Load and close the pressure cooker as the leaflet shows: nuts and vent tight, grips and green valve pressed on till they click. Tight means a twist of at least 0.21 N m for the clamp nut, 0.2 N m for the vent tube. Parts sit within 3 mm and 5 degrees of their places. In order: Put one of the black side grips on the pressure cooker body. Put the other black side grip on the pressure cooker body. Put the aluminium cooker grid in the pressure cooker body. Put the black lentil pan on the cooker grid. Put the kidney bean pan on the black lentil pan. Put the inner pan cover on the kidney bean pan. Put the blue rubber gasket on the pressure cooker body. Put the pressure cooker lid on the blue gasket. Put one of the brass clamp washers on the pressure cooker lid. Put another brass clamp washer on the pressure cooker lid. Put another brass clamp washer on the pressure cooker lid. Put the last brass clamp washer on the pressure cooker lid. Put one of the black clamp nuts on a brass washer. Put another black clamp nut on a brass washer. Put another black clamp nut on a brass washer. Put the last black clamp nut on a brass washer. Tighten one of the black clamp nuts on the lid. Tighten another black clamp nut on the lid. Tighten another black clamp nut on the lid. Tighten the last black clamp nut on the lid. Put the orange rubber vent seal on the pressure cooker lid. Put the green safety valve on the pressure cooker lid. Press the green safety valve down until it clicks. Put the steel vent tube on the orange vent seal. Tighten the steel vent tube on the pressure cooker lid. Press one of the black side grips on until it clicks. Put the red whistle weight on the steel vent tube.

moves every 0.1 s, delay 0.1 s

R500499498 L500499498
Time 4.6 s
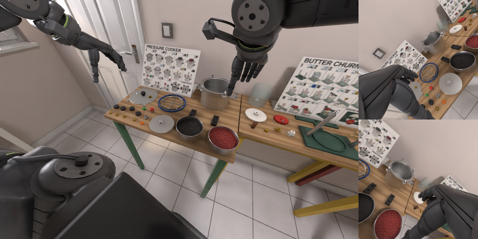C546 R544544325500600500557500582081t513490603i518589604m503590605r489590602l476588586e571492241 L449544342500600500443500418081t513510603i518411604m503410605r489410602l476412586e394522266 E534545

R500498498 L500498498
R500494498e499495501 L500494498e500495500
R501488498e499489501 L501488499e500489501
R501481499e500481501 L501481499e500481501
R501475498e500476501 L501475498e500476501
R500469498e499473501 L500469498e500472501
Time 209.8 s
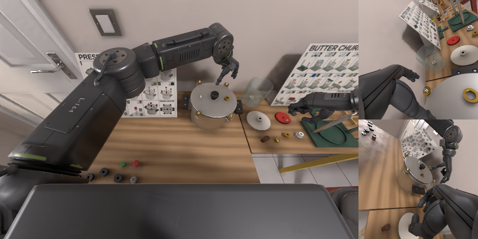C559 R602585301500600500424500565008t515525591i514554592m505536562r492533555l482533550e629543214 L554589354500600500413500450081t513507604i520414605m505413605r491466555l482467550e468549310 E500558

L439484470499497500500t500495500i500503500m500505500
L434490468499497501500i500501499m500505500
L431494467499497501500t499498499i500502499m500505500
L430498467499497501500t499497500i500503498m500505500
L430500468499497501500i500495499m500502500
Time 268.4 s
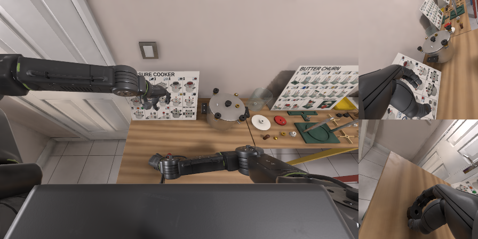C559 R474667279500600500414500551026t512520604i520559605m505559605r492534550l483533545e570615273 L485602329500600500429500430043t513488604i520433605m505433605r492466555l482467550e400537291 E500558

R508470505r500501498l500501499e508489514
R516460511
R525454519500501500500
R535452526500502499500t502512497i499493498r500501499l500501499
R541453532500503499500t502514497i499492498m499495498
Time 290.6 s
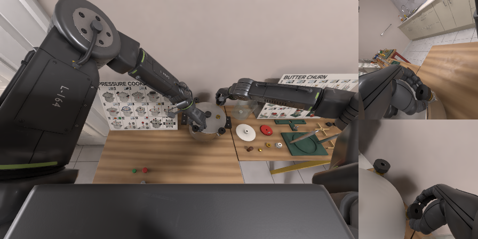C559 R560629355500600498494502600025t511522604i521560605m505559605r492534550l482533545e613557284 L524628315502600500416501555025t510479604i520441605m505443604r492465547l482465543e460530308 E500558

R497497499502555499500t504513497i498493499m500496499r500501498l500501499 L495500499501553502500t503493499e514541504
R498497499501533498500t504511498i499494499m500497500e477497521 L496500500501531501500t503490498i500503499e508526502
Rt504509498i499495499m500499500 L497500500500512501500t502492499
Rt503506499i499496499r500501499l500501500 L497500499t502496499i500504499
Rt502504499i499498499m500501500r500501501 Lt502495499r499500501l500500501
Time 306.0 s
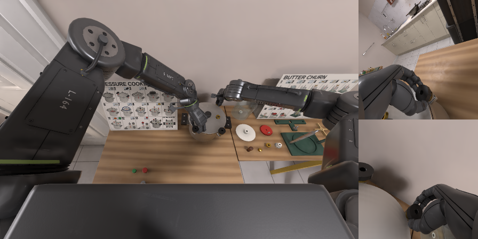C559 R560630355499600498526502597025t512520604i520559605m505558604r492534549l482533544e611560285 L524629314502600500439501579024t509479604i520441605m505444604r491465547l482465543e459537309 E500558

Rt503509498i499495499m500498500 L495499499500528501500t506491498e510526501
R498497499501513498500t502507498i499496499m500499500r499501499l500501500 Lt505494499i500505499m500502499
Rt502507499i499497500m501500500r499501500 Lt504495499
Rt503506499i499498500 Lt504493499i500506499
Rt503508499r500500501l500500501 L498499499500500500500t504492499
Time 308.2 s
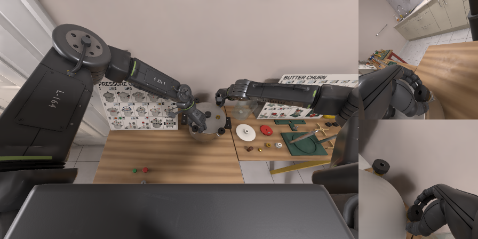C559 R560630356501600498480502598037t513513605i520563605m505563605r491534551l482533545e613554285 L523630315499600501409498542036t510484604i519435605m504438604r491464547l482465542e450538311 E500558

R500498502501454501500m501501500e499501501 L498499500500452499500m501499501l500502505
R499497502502456501500l500500501e500521499 L498499499500454499500t502501501r500502505l500501503
R499498501501455501500r500500501l500500501 L498499499500455499500m500499501r500500503e529478489
R499498499500448501500l500500501 L499498499500449499500t501500500m500499500r500500503l500500501e526487492
R498498498500439501500t500502500m500499500r500500501l500500502 L498499500501440500500t500498500i500501500m500501500r500500504l501501503e518501498
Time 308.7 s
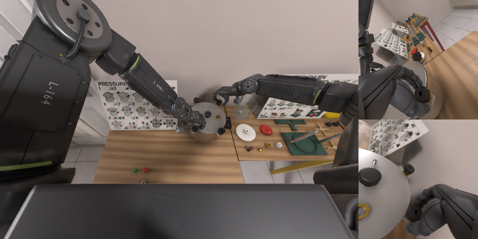C559 R560629356502600499424502565038t513514605i520564605m506564605r492533555l482533548e613554285 L524629315501600499403501476038t512486605i519436606m505436605r492466552l481466547e458524307 E500558

R496498498500430502500t500504499i500499500 L496500500501431501500r500501503e508520506
R495499498500427502500t500509499i500496500m500496499r500501499l500501500 L494502498500428502500t501499500e498542513
R496498498500442502500t501513497i500494499m500494498r500500497l501500498 L494502496499443502500t502497500i500501500l500500501e492547514
Rt500501500i500498500m500497500r500500501l500500501 L495501496499467502500t501493499i500503499m500503499r500500499l500499500e490538510
R498498498500503500500i500501500m500501501r500500501 L497500497500503501500t501488498i500506499m500506499r500500497l500500498e477522507
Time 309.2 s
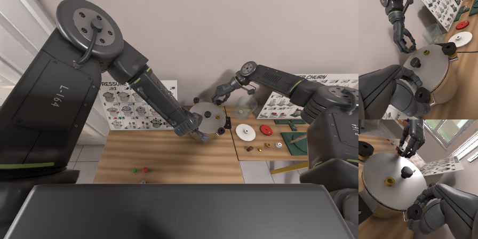C559 R560630356501600500401501483028t513520604i520561605m506561604r492534554l482533548e601564295 L523629316501600500456501410037t512486605i519437606m505437605r492466555l482467550e461532309 E500558

R499499498500535499500t499506499i500498500m500499500l500500501 L499500498500536500500t501483496i500509498m500508497l501500498e469504503
R500499498500559499500t500513497i500495499m500496498r500500497l501500498 L499499498500559500500m500506498r500500498l501500498
R500499498500570500500t501515496i499493499m499494498 L499499499500571500500t501485497i499507499m500506499r500500498l501500498e476479496
R499499498501569501500t503514497i499494499 L499498499501570499500i499507499r500500498
R499498498501563502500t503514497i499493499m500493499r500500498l501500498 L499498500500563499500r500500498l500500498
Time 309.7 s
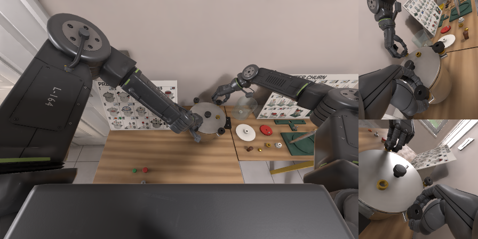C559 R560630356502600499403502522027t511521604i520560605m505560604r492534553l482533548e609561289 L523630315499600500425499433026t513480604i520441605m505442604r492466552l483467547e452534310 E500558

R498498497502556502500t503514497i499492499r500500498e511478491 L499499499500556499500t501485496r500500498l500500498
R497498497501552502500r500500498l500500498 L499499499500553500500t501486496r500500498
R497499497501551501500r500500498l500500498 L499499499500553500500t500487497i500506499m500504499r500500498l500499498
R497499498501553501500 L499498499500554500500t500488497r500499498e516509502
R498499498502560500500t503513497r500501498l500501498 L499498498500560500500t500489497i500505499e510524506
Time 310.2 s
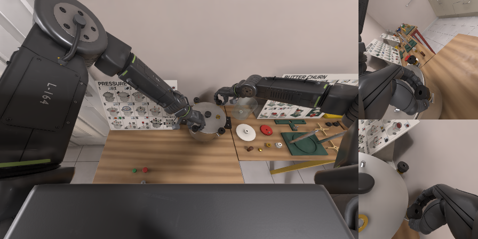C559 R560629355501600498448502585026t511521604i520560605m505559605r492533550l483533545e615553283 L523629315500600500400500508026t513480604i520442605m505443605r492467549l482467544e455528308 E500558

R498498499502567500500 L499499498500566500500m500503499l500499499e505541509
R498498499502572500500t504511497i499493498m500494498 L498499499500572501500t499489498i499503499m500501499r500499499e510551508
R498498499502572499500t503509498i499495499m500496499r500501499e463512533 L497499500501571501500t500491499i500502500e517556505
R498498499502554499500t501504500i500499500m500499500r499500500e468503529 L497500500501552501500t500496500i500501500m500501500e514545504
R498498499501528498500t500501500i500501500m500501500r500500501 L498500500501526501500t500501500i501500500m500500501r500501501l500501501e503530501
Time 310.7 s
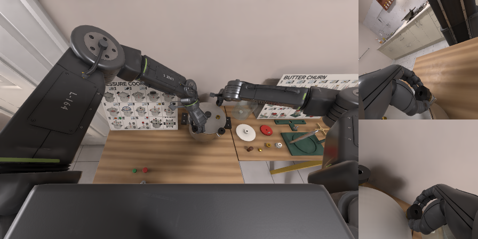C559 R560630355499600499533502594026t511520604i520559605m505559605r492534548l482534543e609559289 L524629315501600500445501583027t513482604i520442605m506443604r492465547l482465543e459542311 E500558

R499498499501491499500t500500499i500502500m500502500e500491501 L498500500500489501500t500502500i500499500m500499500e477521503
R499499499500459499500t501499499i500503500m500503500 L497500500500458501500t500503500i500499500m500498500e457511503
R500499499500438499500t501498500i500503500m500503500 L498500500500438500500t500503500i500498500
R500499498499429499500t500497500i500504500m500503500 L499499500500429499500t500504500i500497500m500497500e462471498
R500499498500434500500i500502500 L499498499500434499500i500497499
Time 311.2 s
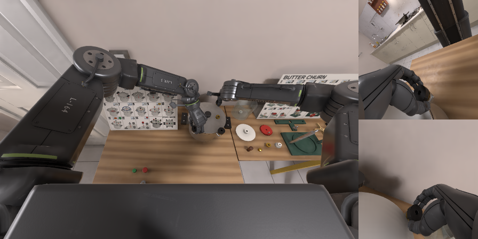C559 R560630356500600499525501597032t511518604i520563605m505562605r492534549l482534543e609556289 L523630315499600500437499577033t513484605i520439605m506439605r492466548l482466544e451549312 E500558

R500498498501443501500t500497500r500500502l500500502e508479494 L499498499500442499500
R500498499501451502500t501498500r500499504l500499503 L499498498500450499500t499500500i500498500m500498500r500500503l500500501
R501497501501456501500l500499505 L499498499500455498500m500498500
R501497502502458500500r500500504e498503502 L498499499500457499500r500501503l501501504
R500497503502459500500r500500502e501526498 L498499500500458499500t500499500r500499503l500500503e539468487
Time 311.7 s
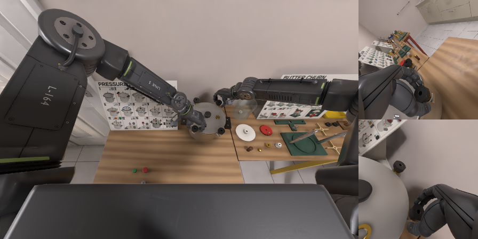C559 R560630355501600498448502585038t512515604i520565605m505564605r492534552l482533547e613549286 L523630315500600500400500509038t513487605i520436605m506436605r492466550l482466545e451532310 E500558

R499498501501458501500l500500501 L498499500501457500500r500500503l500500502e537475487
R499498499500449501500r500500501l500500501 L499498500501450500500r499499503l500500501e532484490
R499499498500439501500t501501500i500498500m500499500l500500501 L498499500501440500500t500498500i500501500m500501500r500500502l501501503e526496494
R497499499500430502500t501504500i499498500m500498500 L496501499500431501500t500495499i499502500m500502500r500500501e516513502
R496499499500427502500t500500501i500499500m500499500 L495502498500429501500t501490498i499504499m500504499r500500499l500499500e505533510
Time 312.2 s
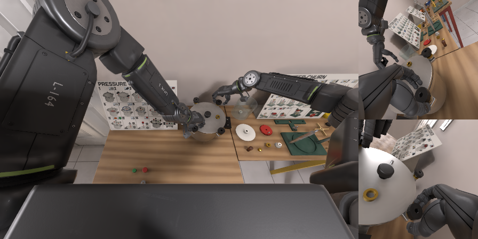C559 R560630356502600499408502538037t512514604i520564605m505564605r492534555l482533549e610559287 L524629316502600500416501447038t513486605i520436605m506436605r492466555l482467548e464522305 E500558

R496498499500444502500t500500501 L495502496499446502500t502485497i499506499m499506498r500500497l500500498e495538513
R497498498500469501500t500505500i500497500m500497500r500500499 L496501496499470502500l501500498e490532511
R499499498500506500500t500501500i500499500m500499500r499500500 L499500497499507502500t503488498i500503500r500500498l501500498e469527511
R501500498500538499500t500502500 L501500498500538501500t502489498i500504500m500502500r500500498l501500498e449523510
R501499498500561499500t501507498i500497499m500498499 L501499499500561500500i499505499r500500498l500500498
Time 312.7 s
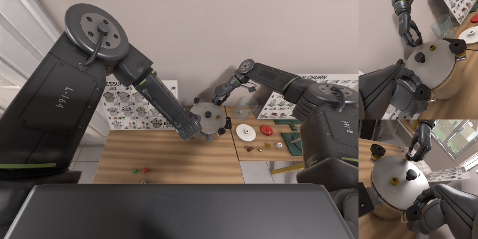C559 R560629356500600500403500475032t513517605i520562605m505561605r492534555l482533550e600564296 L523630315500600500463500407026t511479603i520440605m505442603r492466552l483467547e463532308 E500558

R500499498500571499500t501514497i499493499m500494498r500500498l501500498 L500499500501571499500t502486497i499508498m500505499r500500498l500500498
R499498498501568501500t501516496i499492499m500492498 L500499499501568498500t503486497m500506499r500500498l500500498
R499497498502561502500i499492499r500500497 L500499499500561498500i500508499r500500498
R499497497502554502500i499491498l501500498 L500499499500554499500m501506499r500499498l500499499
R498498497501550502500t503514496m499493498r500500498e505487495 L500499499500551500500l500499499e514489497
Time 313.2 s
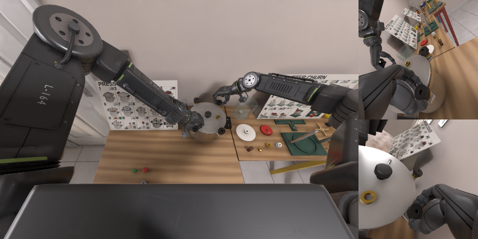C559 R561630356503600499418503557026t512522604i520560605m506559604r491534553l482533548e613557285 L523630315500600501406500467025t511479604i519440605m504442604r492466549l483467544e450531309 E500558

R497498497501551502500r500500498l500500498e504506495 L500499498500551500500e524495498
R497498498501553501500r500500498l500500498 L499499497499553501500t502486497i499506499m500504499r499499499l500499499e521505500
R499497498502560501500 L500499497499559500500t501490498i499505499m500503499e517520504
R499497499502567500500r500501498l500501498 L499499496499566500500t501492498i499504499m500502499e511536507
R498497499502573500500e473514526 L498500497500571500500t501493498i500502499m500500499r500499499e511549508
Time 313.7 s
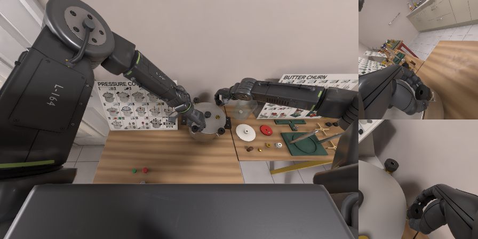C559 R560630355500600498475502597025t512522604i520560605m505559605r492533550l482533545e614557283 L523629315501600500408501539026t512480604i520442605m505443605r491465548l482465543e457530308 E500558

R498497499502573499500e463505535 L497500498501571501500t501494499i500500499m500499500r500499500e516555506
R498497499502555499500m500494498r500501498l500501499 L497500500501553501500t501492499i500501500r500500501l500500501
R499497499501533498500 Lt500487497i500504499m500503499
L498500500500512501500t500484496i499507499m500506498
Lt500491498i499506499m500505499r500500499l500500499
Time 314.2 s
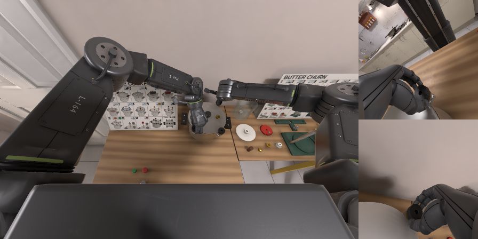C559 R560630355499600500555500583025t512521604i520559605m505558604r492535547l482534543e605559292 L523629315501600500466500594027t512479604i520440605m505441605r491464548l482465544e462545310 E500558

Rt503512497i499494499m500496499r500501499l500501500 Lr500499499
Rt503510498i499495499m500498499
Lt500490498i500507499m500506498
R499498499501499500500t501506499i499497499m500498499e498495502 Lt500494499i500504499m500503499e499505500
R499498499501498500500t500501500i500499500m500499500e500493501 L499500499501498500500t500499500i500501500m500501500
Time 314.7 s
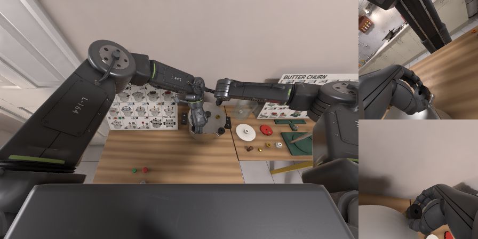C559 R560630355500600500559500581026t513521604i520560605m505559604r492536547l481535543e603559293 L523629315500600500469500595026t512479604i520440605m505441605r492464547l481465543e462546311 E500558

R499498499500487500500t500499500i500501500m500501500r500499500e505490497 L499500499501487500500t500501500i499499500m500499500e484507502
R499498499500466500500t500499500i500502500m500502500 L499500499501466500500t500501500i499498500m500498500
R499499499499445500500t500499500i500502500m500503500 L498500499500445500500t500502500i500498500m500498500r500501500
R499499498500432500500t500498500i500503500m500503500e529485474 L498499499500432499500t500503500i500497500m500497500
R500499498500431500500t499497499 L499498498500431499500t500503500i500497500m500497500
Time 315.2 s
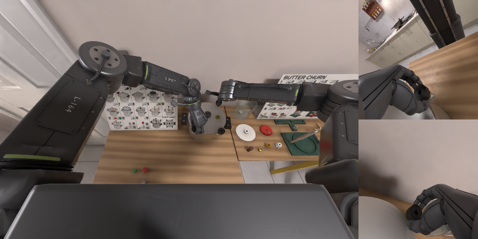C559 R560630355500600499534501594031t513518604i520562605m505561605r492535547l481535543e608557290 L523630315499600501444499583030t512481604i519438605m505439605r492464547l481465543e455547311 E500558

R500498498501439501500m500502500 L499498498500439498500
R500498499501448501500t500498500r500500503l500499503e502478498 L499498498500448499500t501503500i500499500r500501503l501501502e495475496
R500498500501455501500r500499503 L498499499500454499500l501501505e514466493
R500498501501458501500t500499501r500499506l501498504e497494503 L499498499500457498500i500501500l500501503
R500497502501459501500m500501500e501518499 L499498499500458498500r500501505e535464489
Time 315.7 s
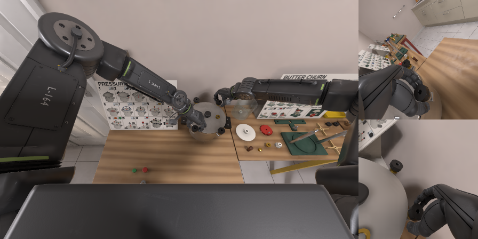C559 R560630355501600499454502589036t512515604i520564605m505564605r492535549l481535545e613549286 L523630315499600500401499515037t512485604i519435605m505436605r492465550l482466545e449534310 E500558

R499498501501459501500l501499502e503537496 L498499500500458499500l500500501e531474490
R499498499501455501500r500500502 L498499500500455500500e526484492
R499499498500445501500r500500502l500500501 L498500500501446501500r500500502l500500501e522494495
R498498499500435501500t500501500r500500502l500500502 L498500500501437501500t500499500l501501503e513511502
R496498499500428502500t501507499i499497500m500498500r500500501 L497501499500430501500t501494500i500503500m500502500e504531509
